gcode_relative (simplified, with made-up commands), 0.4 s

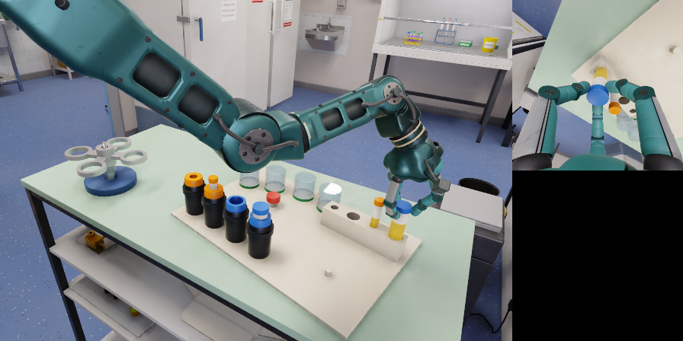R 539 -380 132, 14 -6 -99, -9 99 -7, 28, tips 0 -22 151, 20 11 152, -19 11 152. Base. Camera -122 -372 528, 78 39 -48, 46 -89 3

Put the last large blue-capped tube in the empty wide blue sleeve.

G91 G1 X-0.8 Y1.1 Z86.0 A-0.2 B0.0 C0.4 S12.6
